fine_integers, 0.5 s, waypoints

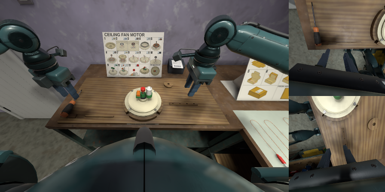R 399 -189 179, 1 1 -100, 100 -2 1, 40. L 372 301 175, 0 0 -100, -26 -96 0, 44. Base. Head 0 48. Camera 108 0 461, 67 0 -74, 0 -100 0
39932,-18919,17901,-22416,-21960,-171,3976,37215,30117,17523,-31121,4164,-15,4405,0,0,0,-5,8392

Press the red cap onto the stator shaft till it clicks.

37476,-28792,17828,-22456,-22009,-63,3976,37182,30137,17507,-31111,4162,-11,4406,0,2,4,-19,8374
